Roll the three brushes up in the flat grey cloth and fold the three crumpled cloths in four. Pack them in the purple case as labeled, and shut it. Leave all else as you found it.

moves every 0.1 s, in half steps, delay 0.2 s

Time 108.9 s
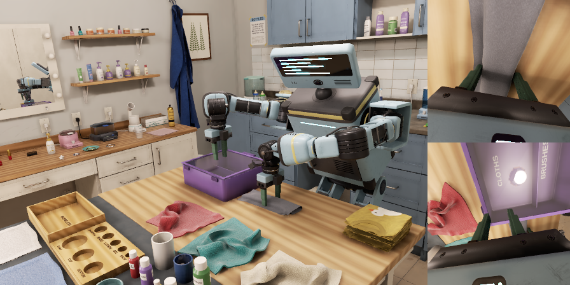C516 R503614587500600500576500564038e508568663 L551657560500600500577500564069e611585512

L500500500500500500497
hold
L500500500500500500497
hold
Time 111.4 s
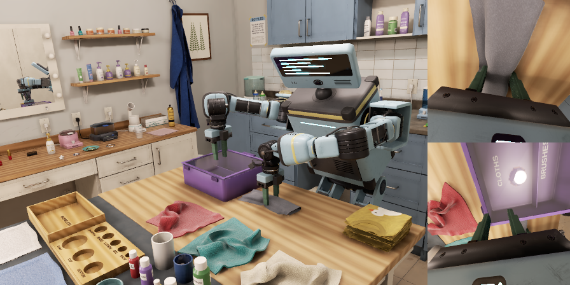C516 R503614587500600500576500564038e508568663 L551657560500600500577500564048e611585512

hold
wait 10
L500500500500500500532
hold
hold
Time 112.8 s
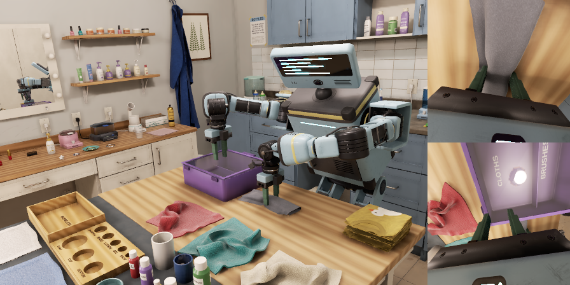C516 R503614587500600500576500564038e508568663 L551657560500600500577500564048e611585512

hold
hold
hold
R507500498500500500505 L500486500
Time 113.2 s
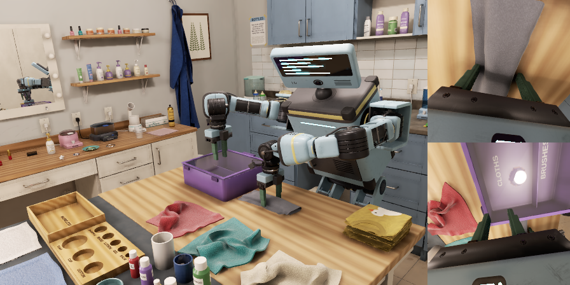C516 R503614587500600500576500564038e508568663 L551657560500600500577500564080e611585512

R515500494500500500515 L500468500
R526500490 L502448497
R535502487500502500507 L505442494498500499500
R547504485 L511452486
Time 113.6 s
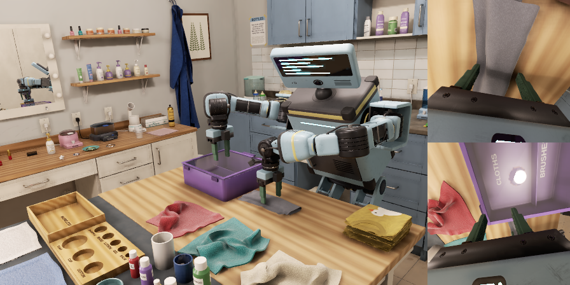C516 R505614586500600500576500564053e508568663 L551652560500600500577500564080e611584512

R555508482500500500506 L517466478
R563510478 L526480470e532482474
R570510475500500500507 L530490465
R571510477 L531494463
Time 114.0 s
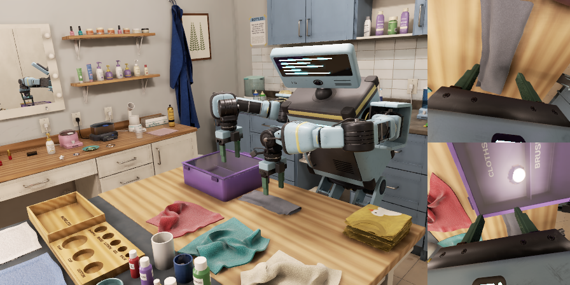C516 R518616581500600500577500564066e509568658 L555643555501600500577500564080e616577508

R570514478500500500506e509492466 L531496463
R563518481 L527494468
R553524483 L525494471
R538540487 L516496479
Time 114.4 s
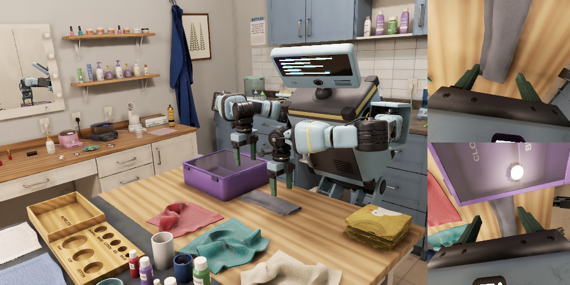C516 R533619577500600500577500564079e510566651 L561641547501600500577500564080e624577503

R525552491 L510498487
R511564496 L505500494
R506568499
R503560500
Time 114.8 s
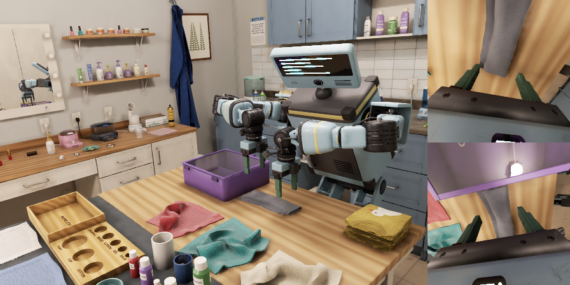C516 R538628575500600500577500564079e511569647 L564641544501600500577499564080e627577501

R500542500e497514498
R498522499
hold
hold
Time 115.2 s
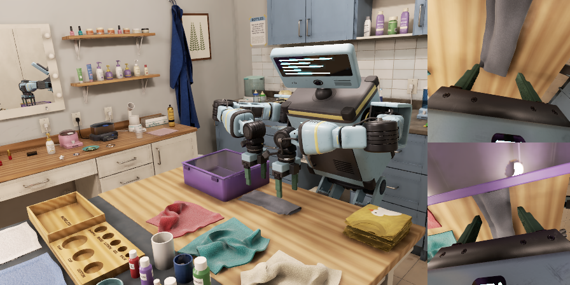C516 R539639574500600500577500564079e510575645 L564641544501600500577499564080e627577500

hold
R495502496500500500491 L495502496500500500490
R491504493500500500472 L493504492500500500471
R485508486 L489508489
R482510484500500500471 L485512486499500502474e495498504
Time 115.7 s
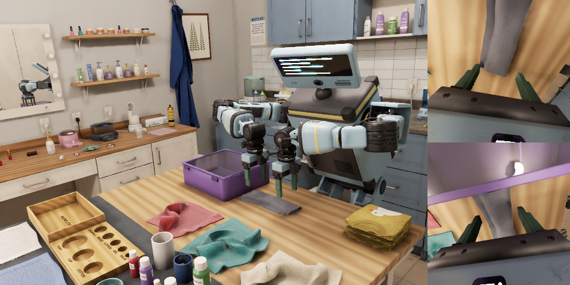C516 R538639574500600500577500564076e510575645 L564641544501600500577500564072e627577500

R481512483 L482512484e496504502
R479512481500500500475 L482510484502500501476e496504502
R479512481 L484512485e497510500
R481512483500500500488 L485514486500500500489e497510500
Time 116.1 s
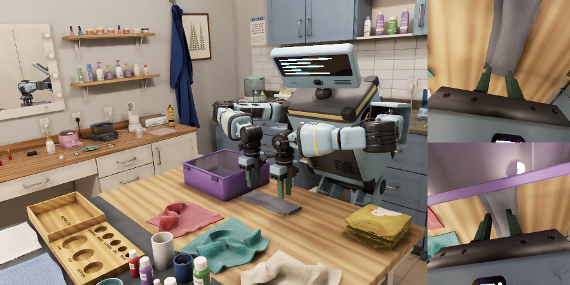C516 R535641571500600500577500564032e510577643 L561643541500600499577500564031e626577501

R485516486 L489518489e497512500
R489520489497500500495 L490518490499500502495e496506502
R492524491 L492522494e496508502
R494528495500500500500 L495528496
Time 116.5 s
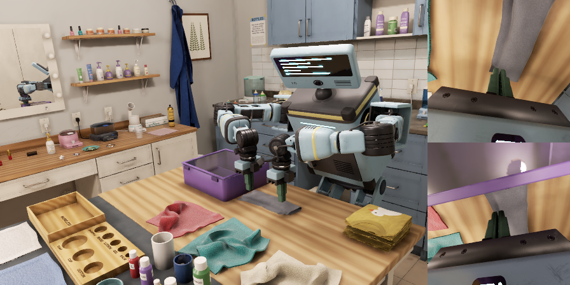C516 R530645567500600500577500564000e511580641 L557647538500600500577500564000e625580501

R497530498 L497530498
R497528498 L497528498
R497522498 L497522498
R498516499 L498516499
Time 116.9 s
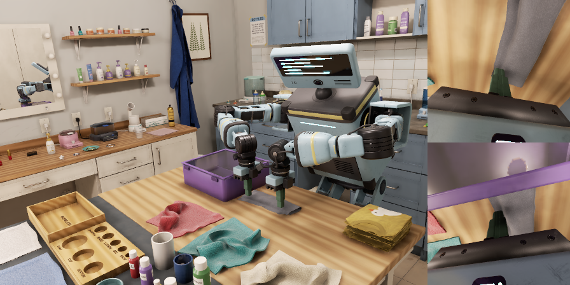C516 R529651566500600500577500564000e511583640 L556652537500600500577501564000e624583502

R500508500 L500508500
hold
R500500500
L500500500
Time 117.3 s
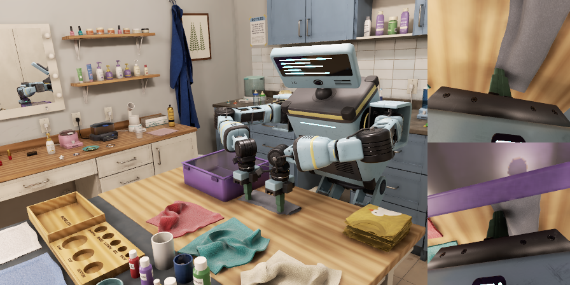C516 R529654566500600500577500564000e511584639 L556655536499600500577501564000e624584502

hold
R500502500 L500502500
R500504500 L500504500
R500504500 L500504500
R500504500 L500504500
R500504500 L500504500
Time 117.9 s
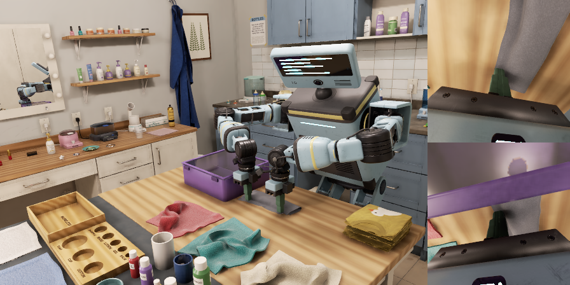C516 R529654566500600500577500564000e511584639 L556656536499600500577501564000e624585502

R500504500 L500504500
R497504498 L497504498
R494504495 L494504495
R492504494 L492504494
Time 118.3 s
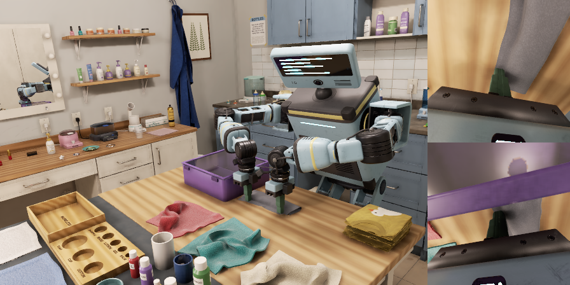C516 R529655565500600500577500564000e511585639 L556657536499600500577501564000e624585502

R492504494 L492502494
R494504495 L492502494
R495504494 L494504495
R495504494 L494504495
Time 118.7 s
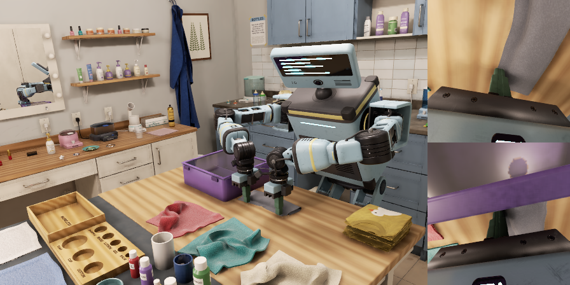C516 R527656564500600500577500564000e511585639 L554657535499600500577501564000e623586502

R492504494 L492504494
R492506494 L491504493
R492504494 L492504491
R492504494 L493504492
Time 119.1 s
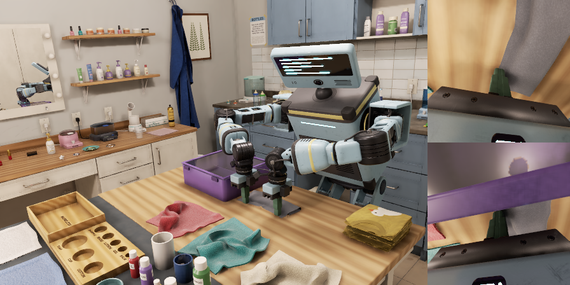C516 R526656563500600500577500564000e512586638 L553658534499600500577501564000e622586503

R489504494 L493504492
R489504494 L492504494
R492504494 L492504494
R495504496
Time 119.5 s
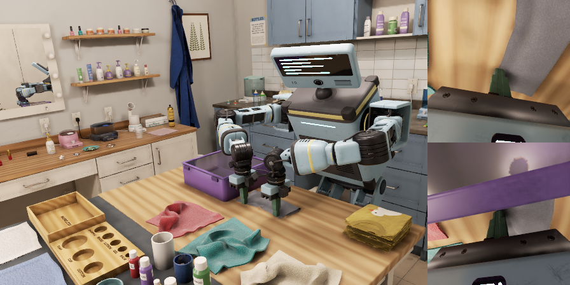C516 R524656562500600500577500564000e512586637 L552658533499600500577501564000e622587503

hold
L498504499
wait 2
R495504496 L498504496
R492504494 L495504494
R492504494 L491504493
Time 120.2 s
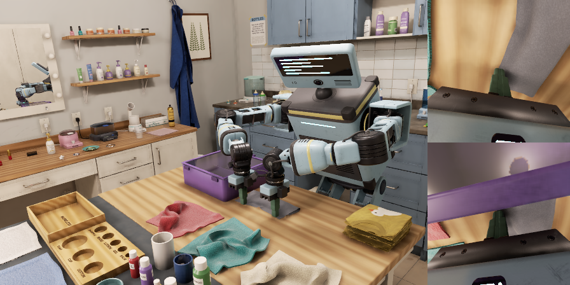C516 R524656561500600500577500564000e512586636 L551658532499600500577501564000e621587503

R492504494 L491504493
R491504495 L492504494
R491504495 L493504492
R492504494 L493504492
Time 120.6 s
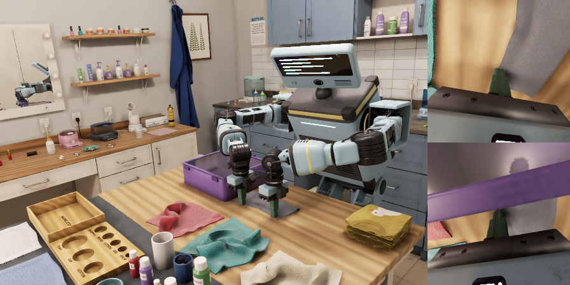C516 R522656560500600500577500564000e513587635 L549658531499600500577501564000e620587504

R492504494 L492504494
L495504496
hold
hold
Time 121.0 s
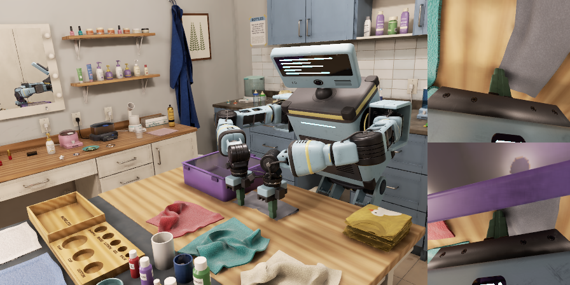C516 R521656559500600500577500564000e513587634 L548658530499600500577501564000e620587505

R498500499 L500500497501500498500
R498496499 L501494498
R499488502 L502488501
R502484504500500500516 L503484502500500500516
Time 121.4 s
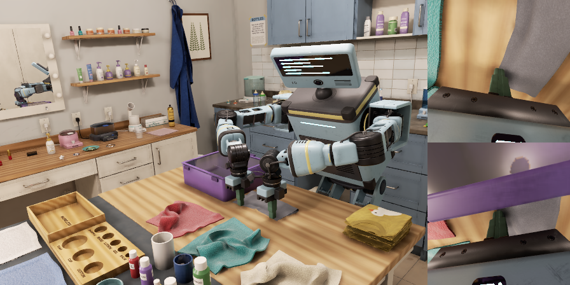C516 R521656559500600500577500564000e513587634 L548657529500600500577500564000e619588505

R508484506 L506486505
R509490507500500500523 L509490507500500500524
R509494507 L509494507
R508496506 L508496506
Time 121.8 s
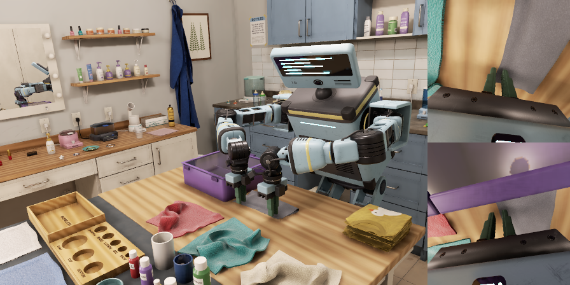C516 R522653560500600500577500564025e513585636 L549654531500600500577500564024e620586504

hold
hold
hold
R503500502 L503500502
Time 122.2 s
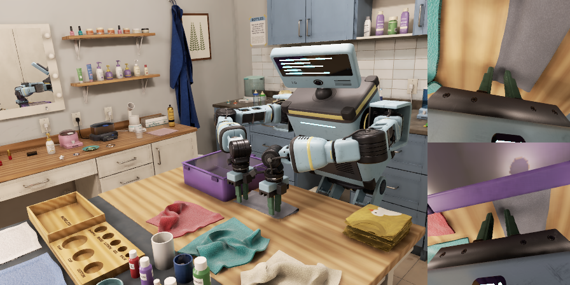C516 R523652560500600500577500564025e512585636 L550654531500600500577500564024e621586504

R506500505 L506500505
R509498507 L508498506
R511500509 L509500507
R508506506 L508506506
R505512504 L505512504
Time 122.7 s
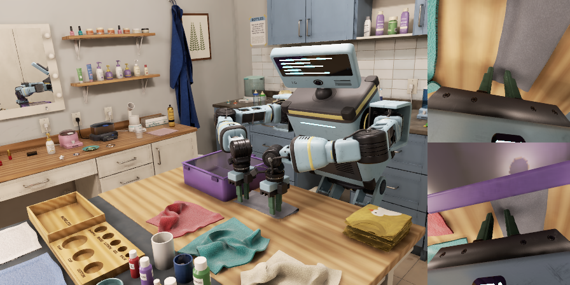C516 R524652561500600500577500564025e512585637 L551654532500600500577500564024e622585503

R502512501 L502514501
R500510500 L501510498
hold
L500502500
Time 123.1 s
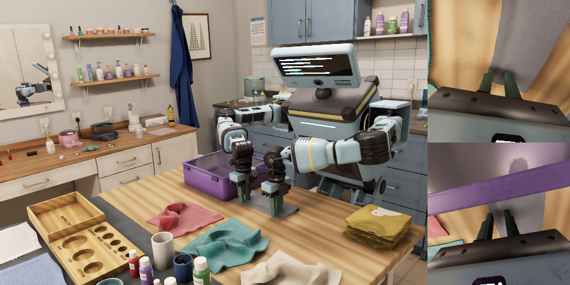C516 R525654562500600500577500564025e512585637 L552656533500600500577500564024e622587503

hold
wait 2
R500504500 L500502500
R500506500 L500506500
R500508500 L498508499
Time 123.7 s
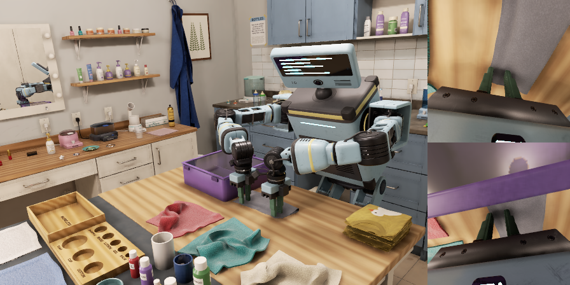C516 R525655562500600500577500564025e512586637 L552656533500600500577500564024e622587503

R500508500 L498508499
R499508502 L500506500
R499506502 L502506501
R500508500 L500508500
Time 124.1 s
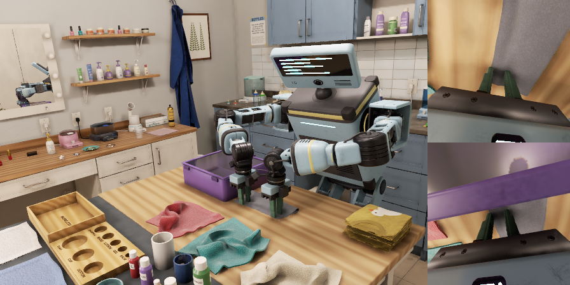C516 R525656562500600500577500564025e512587637 L552658533500600500577500564024e622588503

R500508500501500498493 L500508500500500500493
hold
L500506500
hold
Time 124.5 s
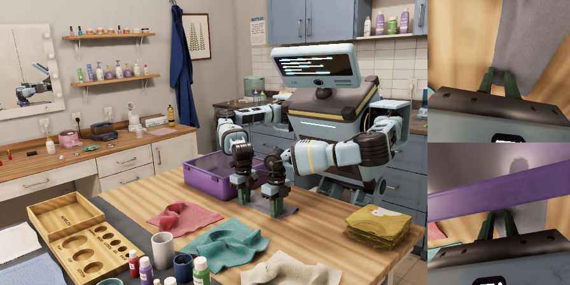C516 R525656562500600500577500564018e512587637 L552658533500600500577500564019e622588503

R500506503502500501494 L498506499500500500494
hold
R502506501501500498496 L500506497500500500496
hold
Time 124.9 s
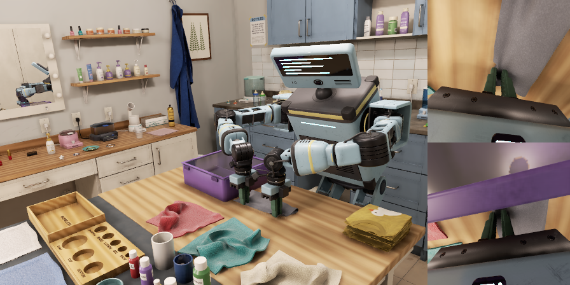C516 R525656562499600500577501564012e512587637 L552658533500600500577499564011e622588503

R499508502 L501506498500500500495
hold
hold
L498508499
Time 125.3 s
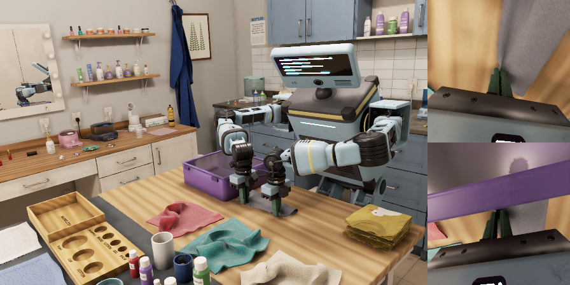C516 R525656562500600500577500564008e512587637 L552658533500600500577499564002e622588503

R500506500
hold
R500508500 L501506498
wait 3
R499506502 L500508497
hold
hold
R500508500
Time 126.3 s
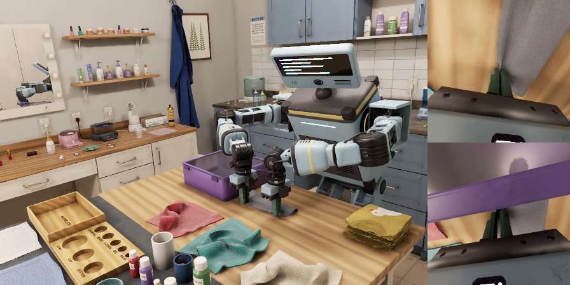C516 R525656562500600500577500564008e512587637 L552658533500600501577499564002e622588503

L501506498
hold
hold
L500508497
R499506502
hold
hold
R500508500 L501506498
hold
hold
L500508497
hold
R500506500
hold
L501506498
R500508500
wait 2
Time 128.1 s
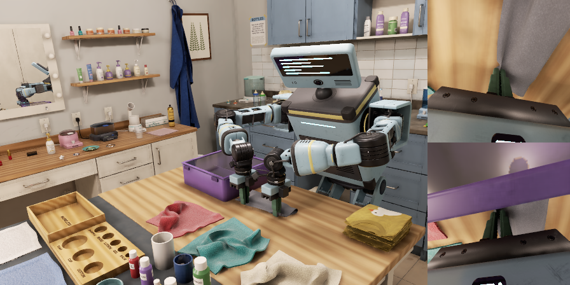C516 R525656562500600500577500564008e512587637 L552658533500600500577500564002e622588503

L500508497
R499506502
hold
R500508500
hold
L500506497
hold
hold
R500506500
hold
L501508498
hold
R500508500 L500506497
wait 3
L500508500
hold
R500506500
L500506497
hold
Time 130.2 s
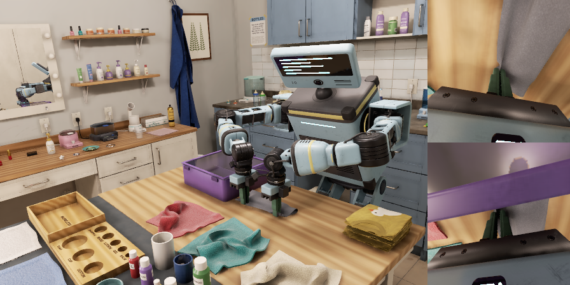C516 R525656562500600500577500564008e512587637 L552658533500600500577500564002e622588503

hold
R500500500 L501500498
R500494500 L501492498
R499482502 L500482500499500502500
R500472503500500500495 L502472501
R503468502500500500494 L503468502
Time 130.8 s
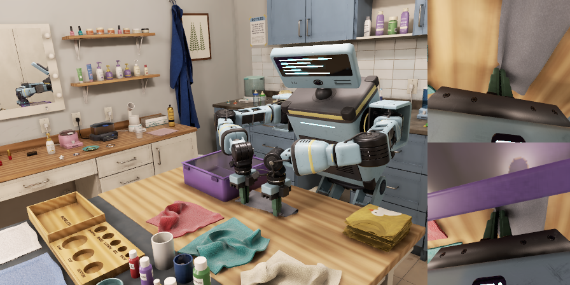C516 R525655562500600500577500564006e512587637 L552657533500600500577500564002e622588503

R505470504 L505468504
R505476504 L505476504
hold
hold
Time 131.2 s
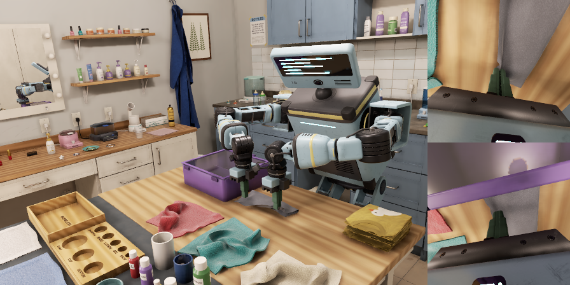C516 R526648563500600500577500564000e512583638 L553650533500600500577500564002e623584502

hold
R500502500500500500510 L500500500
R500504500500500500525
R500508497
R500510497500500500520
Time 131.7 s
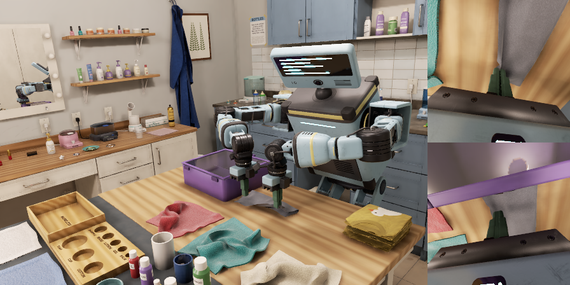C516 R526648563500600500577500564000e512583638 L553649534500600500577500564002e623584502

R500512497
R498512499
R500510500
R500510500
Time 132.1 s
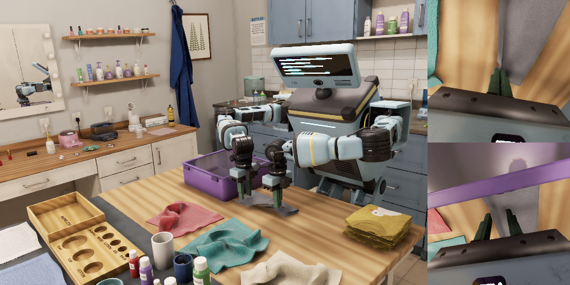C516 R526650563500600500577500564032e512584638 L553649534500600500577500564002e623584502

R500512500
R500512500
R500510500
R499510502
